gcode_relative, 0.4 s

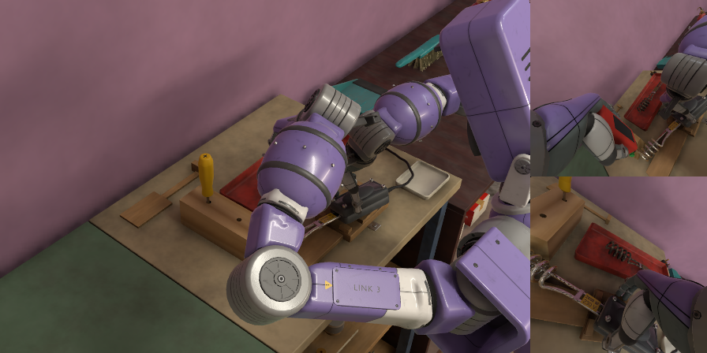R 468 -53 918, -26 -3 -97, 93 -27 -24, 73, tips 15 3 125, 24 91 126, 6 91 125, -10 40 66. L 454 134 1131, 4 -1 -100, -93 37 -4, 35, tips 12 -24 124, 22 -72 125, 5 -75 125, -13 -64 121. Base. Camera -154 909 1926, 51 -57 -64, -74 -68 2

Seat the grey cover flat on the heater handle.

T1 G91 G1 X-2.4 Y-0.4 Z-7.0 A0.0 B0.0 C0.0 S71.0
T1 M100 (thumb) -0.1 2.3 0.0
T1 M100 (index) -0.2 -2.7 0.2
T1 M100 (middle) 0.0 -2.8 0.0
T2 G91 G1 X0.0 Y0.0 Z0.0 A0.0 B0.0 C0.0 S19.5
